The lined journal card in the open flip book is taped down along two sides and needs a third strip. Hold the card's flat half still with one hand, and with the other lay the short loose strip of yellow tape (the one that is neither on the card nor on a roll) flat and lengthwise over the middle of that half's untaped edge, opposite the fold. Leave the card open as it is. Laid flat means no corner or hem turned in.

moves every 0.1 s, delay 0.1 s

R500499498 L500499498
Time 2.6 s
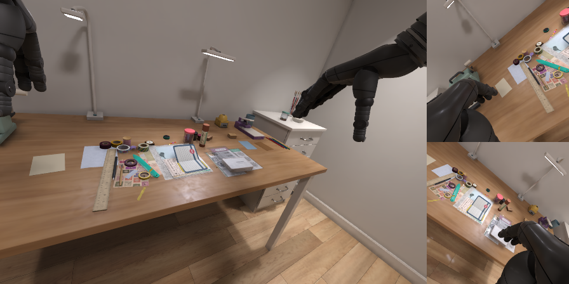C523 R558512328500600500449500586096t515488623i521606624m504606625r487607622l472604602e611527292 L442520305500600500551500414096t515512623i521394624m504394625r487393622l472396602e417509224

R499503500 L499504500e498514511
R497513503499500499500e498512504 L498514502499500500500e495538526
R493529510497500498500e495524509 L497526504e494557537
R489543517496500497500e493533514 L497528503499500499500e497560537
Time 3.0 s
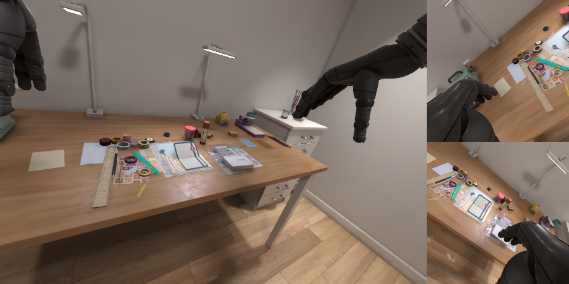C525 R559513327501600498450503586096t515488623i521606624m504606625r487607622l472604602e613527290 L444521303500600499550499414096t515512623i521394624m504394625r487393622l472396602e416516230

R489545518495500497500e491534516 L499519498e499543525
R492532511496500498500e491527513 L502505493501500500500e500519510
R497512502e494513507 L504494491502500501500
L503492493
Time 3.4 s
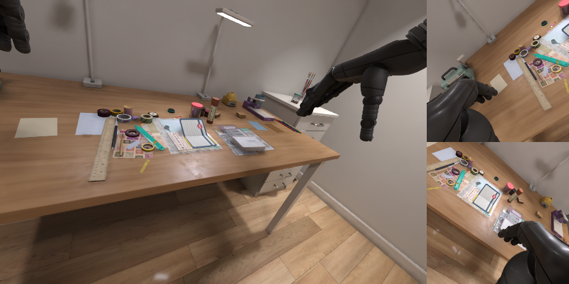C528 R562513323504600492452509587096t515488623i521606624m504606625r487607622l472604602e615523284 L450511295501600499549499413096t515512623i521394624m504394625r487393622l472396602e420513229

R500497497 L501496496
hold
hold
hold
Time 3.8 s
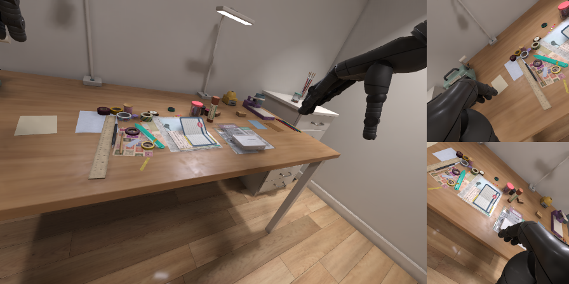C528 R561513323504600492451509587096t515488623i521606624m504606625r487607622l472604602e615523285 L450511295500600500549500413096t515512623i521394624m504394625r487393622l472396602e420513230

Rt507504501i500503499m500501500
R500498498t537527501i501509496m500509499r500504499 L500498498
Rt557557487i503525486m500522495r499513495l497504497
Rt549581466i505530479m500538483r497528485l494509493
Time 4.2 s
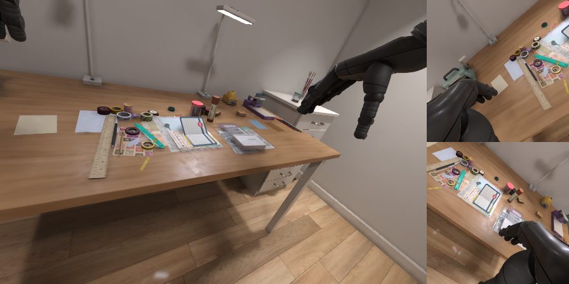C528 R561513323504600492451509587088t553514623i522616620m504617624r487612620l471605602e615523285 L450511295500600500549500413096t515512623i521394624m504394625r487393622l472396602e420513230

Rt509586453i504527478m500535479r496530480l490516486
Rt486560464l491516485
Rt480531481i501505495r498509492l495508492
Rt488510495i501502497m501500500l498502497
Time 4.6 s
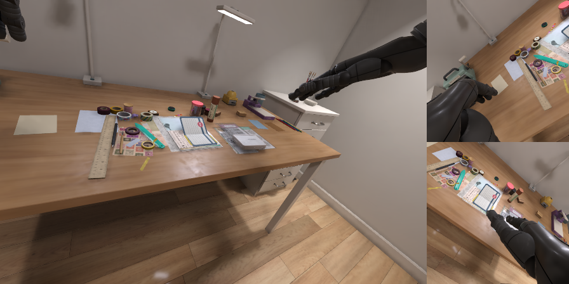C528 R561513323504600492451509587031t563600576i526639602m504652604r483642600l462620590e615523285 L450511295500600500549500413096t515512623i521394624m504394625r487393622l472396602e420513230

Rt494498506i502494505m501470520r500488510l499498501
Rt492489514i502484512m501415515r503439521l502474513
Rt485482517i503482513m501395473r506402491l511434504
Rt478482512i502481510m501426443r506416449l516424470
